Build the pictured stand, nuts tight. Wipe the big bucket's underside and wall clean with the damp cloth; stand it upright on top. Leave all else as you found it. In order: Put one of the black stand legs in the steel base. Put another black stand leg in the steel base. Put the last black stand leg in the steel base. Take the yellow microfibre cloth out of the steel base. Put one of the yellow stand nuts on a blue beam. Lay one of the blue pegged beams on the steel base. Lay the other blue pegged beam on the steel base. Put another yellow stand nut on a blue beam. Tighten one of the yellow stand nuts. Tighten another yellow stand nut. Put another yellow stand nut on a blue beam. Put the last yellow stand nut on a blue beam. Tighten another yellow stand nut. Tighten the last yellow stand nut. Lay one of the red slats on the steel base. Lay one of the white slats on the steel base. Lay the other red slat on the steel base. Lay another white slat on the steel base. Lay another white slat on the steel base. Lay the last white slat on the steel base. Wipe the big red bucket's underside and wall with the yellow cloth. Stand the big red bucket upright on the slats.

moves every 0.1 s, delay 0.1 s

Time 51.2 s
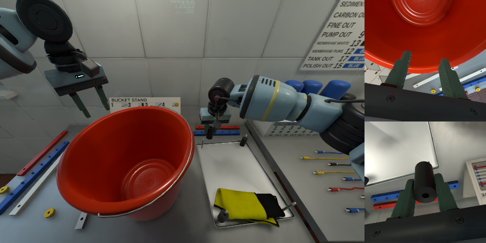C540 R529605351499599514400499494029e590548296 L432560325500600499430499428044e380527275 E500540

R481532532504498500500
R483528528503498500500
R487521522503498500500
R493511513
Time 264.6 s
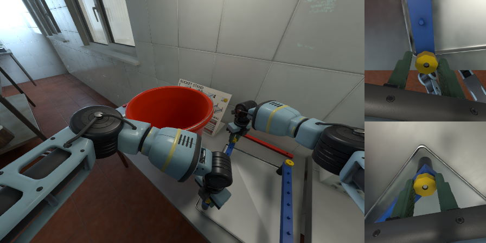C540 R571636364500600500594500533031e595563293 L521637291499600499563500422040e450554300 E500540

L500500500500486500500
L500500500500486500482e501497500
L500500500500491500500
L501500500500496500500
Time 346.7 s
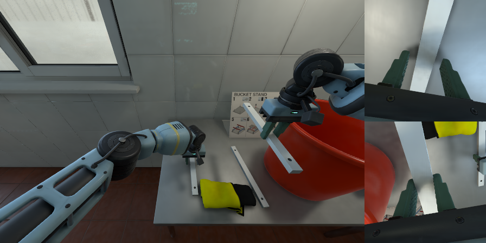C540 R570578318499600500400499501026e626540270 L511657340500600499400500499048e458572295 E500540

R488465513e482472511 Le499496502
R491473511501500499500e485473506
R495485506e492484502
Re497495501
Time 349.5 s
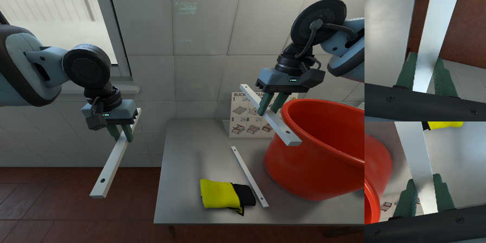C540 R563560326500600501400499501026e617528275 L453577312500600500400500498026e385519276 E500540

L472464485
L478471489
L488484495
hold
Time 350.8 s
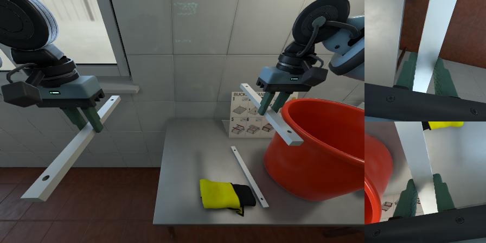C540 R563559325500600501400500501026e618527275 L440560305500600500400500498026e376515264 E500540

B504489495
B505487494
B506486494
B507484493
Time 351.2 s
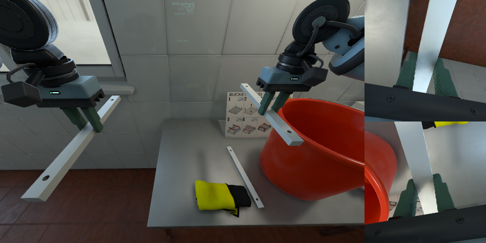C540 R563559325500600501400500501026e618527275 L440560305500600500400500498026e377515265 E500540

B507482491
B508480490
B509478490
B510476490
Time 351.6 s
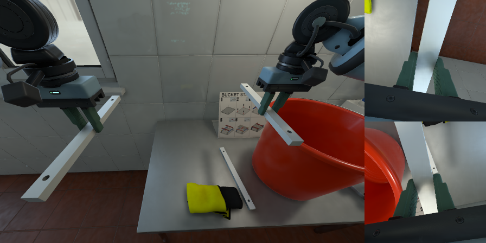C540 R563559325500600501400500501026e618527275 L440560305500600500400500498026e376515264 E500540

B510474489
B511472487
B511471486
B512470486
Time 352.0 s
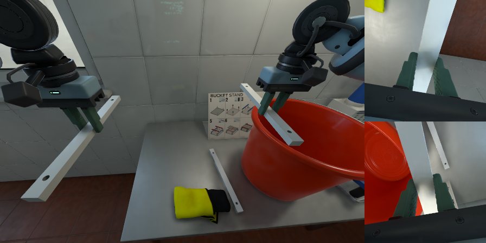C540 R563559325500600501400500501026e620527275 L440560305500600500400500498026e378515266 E500540

B513469486
B513468485
B513466484
B514465484
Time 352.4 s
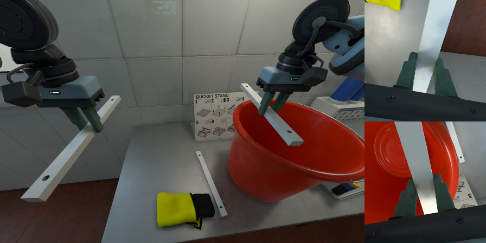C540 R563559325500600501400500501026e618527275 L440560305500600500400500498026e376515264 E500540

B514463483
B514463483
B515462483
B516462483
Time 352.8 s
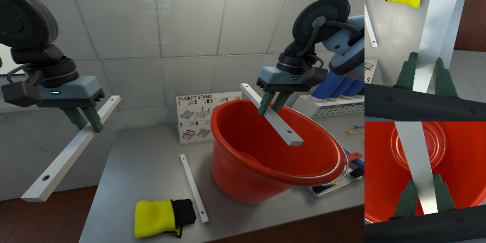C540 R563559325500600501400500501026e620527275 L440560305500600500400500498026e379515266 E500540

B516461482
B515461482
B515460481
B516459481
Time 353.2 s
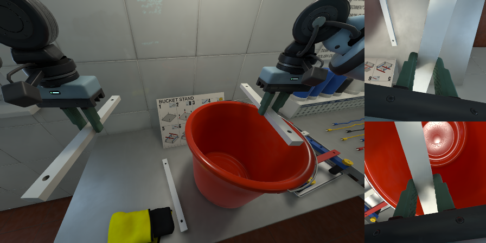C540 R563559325500600501400500501026e618527275 L440560305500600500400500498026e376515264 E500540

B516460482
B516460482
B516460482
B516460481
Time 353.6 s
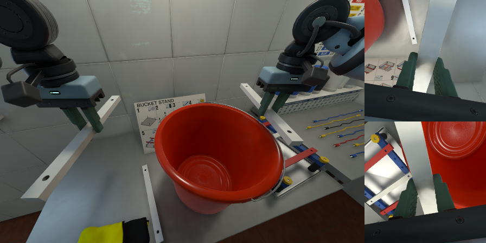C540 R563559325499600501400499501026e620527275 L440560305500600500400500498026e379515266 E500540

B515461482
B515461482
B515461482
B515462483
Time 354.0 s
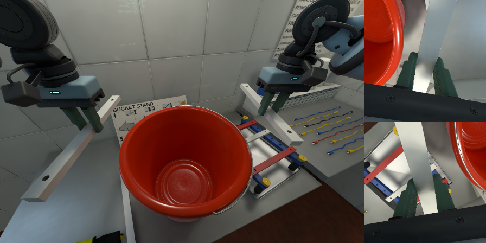C540 R563559325499600501400499501026e620527275 L440560305500600500400500498026e379515266 E500540

B514463483
B514464483
B514465484
B514466485
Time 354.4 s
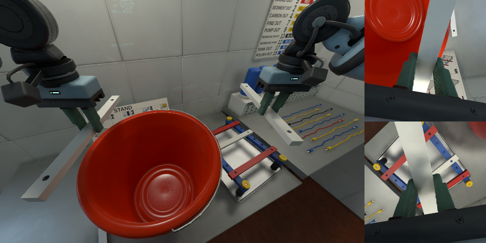C540 R563559325499600501400499501026e617527275 L440560305500600500400500498026e376515264 E500540

B513468485
B512469485
B512469486
B512471487
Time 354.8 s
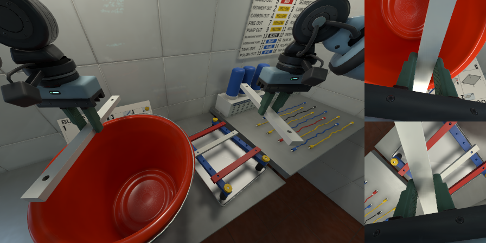C540 R563559325500600501400499501026e617527275 L440560305500600500400500498026e376515264 E500540

B511473488
B510474488
B509476489
B509478490
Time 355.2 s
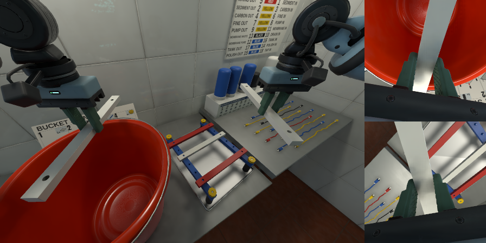C540 R563559325499600501400499501026e617527275 L440560305500600500400500498026e376515264 E500540

B508480491
B508482491
B507483492
B506485493
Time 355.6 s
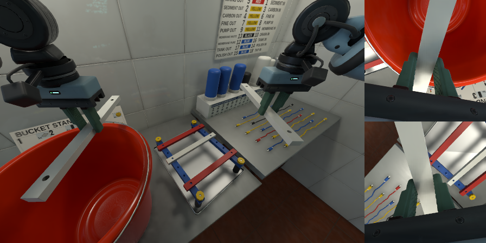C540 R563559325499600501400499501026e617527275 L440560305500600500400500498026e376515264 E500540

B505487494
B504490495
B503492496
B503494497
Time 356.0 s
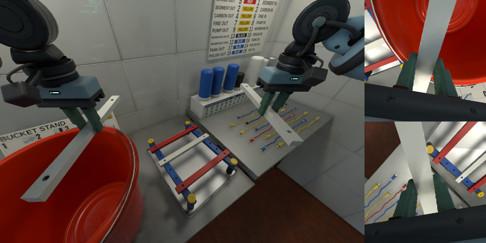C540 R563559325499600501400499501026e617527275 L440560305500600500400500498026e376515264 E500540

B502496498
hold
hold
hold
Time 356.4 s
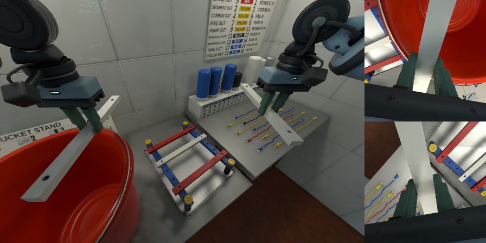C540 R563559325499600501400499501026e617527275 L440560305500600500400500498026e376515264 E500540

hold
hold
R499502500500501500500
R488514500500506500500
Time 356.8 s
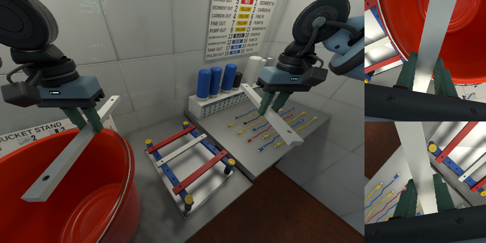C540 R563559325500600501400500501026e617527275 L440560305500600500400500498026e376515264 E500540

R476529500500511500500
R470538500500514500500
R468540500500515500500
R467541500500515500500e484511516
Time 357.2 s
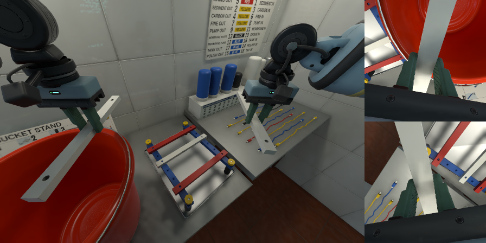C540 R555570325500600501401500516026e614531279 L440560305500600500400500498026e376515264 E500540

R466542499501516501500e481511517
R466541499501516501500e482514516
R467542500500516500500e479516517
R467540501500516500500e475514517
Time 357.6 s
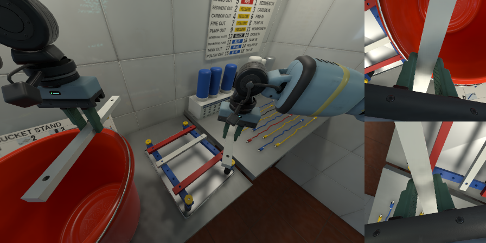C540 R540589325500600501408500539026e606536286 L440560305500600499400500498026e376515264 E500540

R466542500500516500500
R467541500501516501500
R467542500501516501500
R467541500501516500500
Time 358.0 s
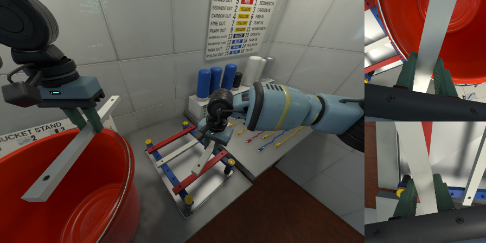C540 R527605326500600500419500558026e595544294 L440560305500600500400500498026e376515264 E500540

R467540500500515500500
R472534500500513500500
R479527500501510500500
R488515500501506501500
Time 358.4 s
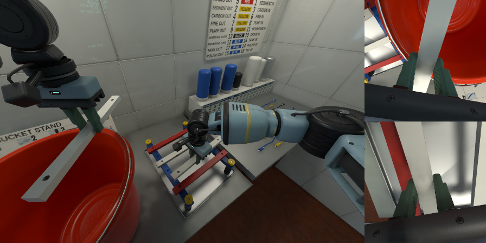C540 R511625326500600500436500577026e581554298 L440560305500600500400500498026e376515264 E500540

hold
R500499500500500500500
hold
R500500499
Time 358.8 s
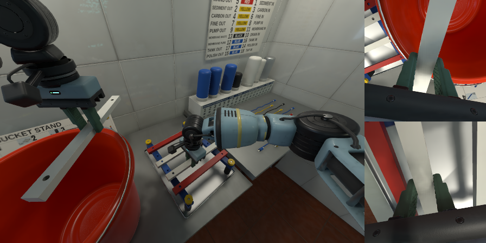C540 R508629326500600501441499580026e578557299 L440560305500600500400500498026e376515264 E500540

R500505498500499499500
R500511497
R500514498
R500513500
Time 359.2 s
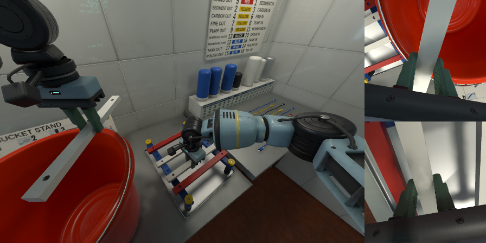C540 R508632325500600500440500580026e578558299 L440560305500600500400500498026e376515264 E500540

R500508500
hold
hold
hold
hold
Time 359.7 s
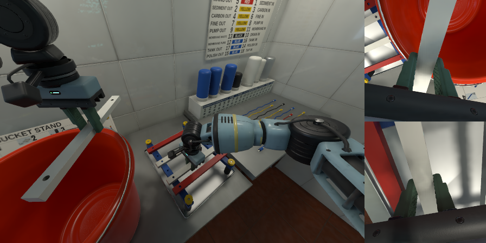C540 R508635325500600501440500580026e577560299 L440560305500600500400500498026e376515264 E500540

R500501500
R500504500500500499511
hold
hold
hold
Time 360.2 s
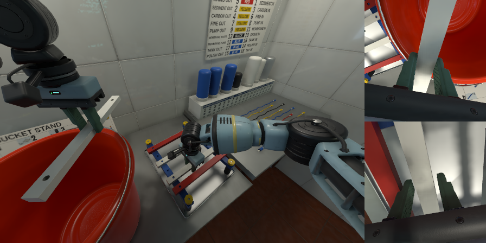C540 R508636325501600501440500580037e577561299 L440560305500600500400500498026e376515264 E500540

R500498500
R500485500e503488501
R500472500e505481501
R500468500500500501500e505482500
R500472499
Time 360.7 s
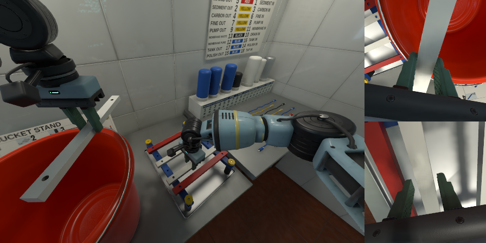C540 R508630325501600501440500580037e577556299 L440559305500600500400500498026e376515264 E500540

R500484500
R500496500
hold
hold
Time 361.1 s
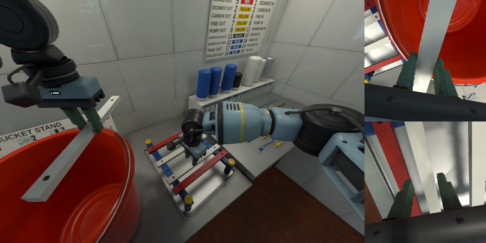C540 R508622325500600501440500580037e579552299 L440560305500600500400500498026e376515264 E500540

hold
B500498501
B500493504
B501487507
B502482509
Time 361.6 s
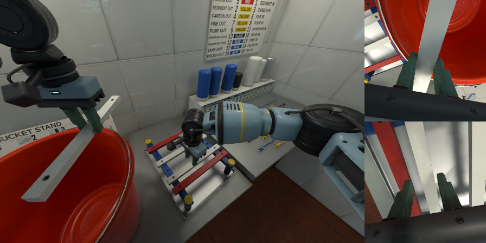C540 R508622325500600501440500580037e579552299 L440560305500600500400500498026e377515264 E500540

B502477511
B502473513
B502470515
B503468516
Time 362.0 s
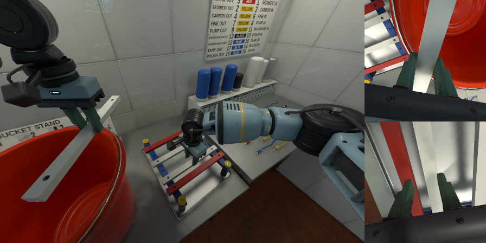C540 R508622325500600501440500580037e579552299 L440560305500600500400500498026e376515264 E500540

B503466517
B503465518
B503464518
B503464518
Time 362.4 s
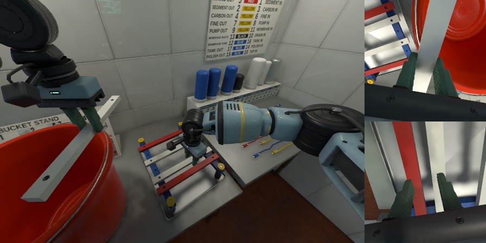C540 R508622325500600501440500580037e580552300 L440560305500600500400500498026e378515264 E500540

B503465517
B503467516
B503470515
B503473514
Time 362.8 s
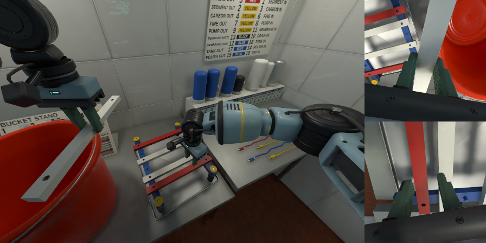C540 R508622325500600501440500580037e578552299 L440560305500600500400500498026e376515264 E500540

B502477512
B501481510
B501486507
B501492504
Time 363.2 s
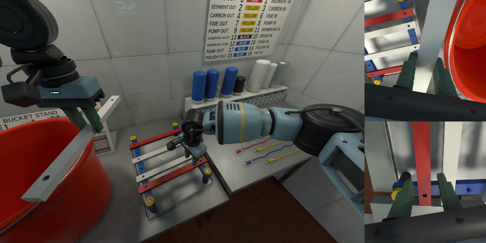C540 R508622325500600500440500580037e578552299 L440560305500600500400500498026e376515264 E500540

hold
hold
hold
hold
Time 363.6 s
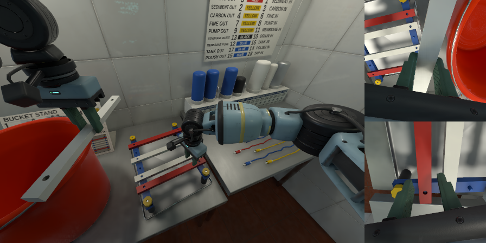C540 R508622325500600501440500580037e579552299 L440560305500600500400500498026e376515264 E500540

hold
hold
hold
hold
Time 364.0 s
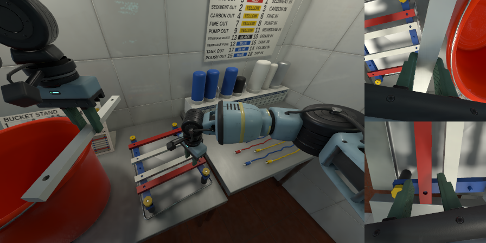C540 R508622325500600501440500580037e579552299 L440560305500600500400500498026e376515264 E500540

R517500493 L507513506500506500500
R535500486 L515527512500513500500
R546501483 L520534515500516500500
R548500482 L521536516500516500500
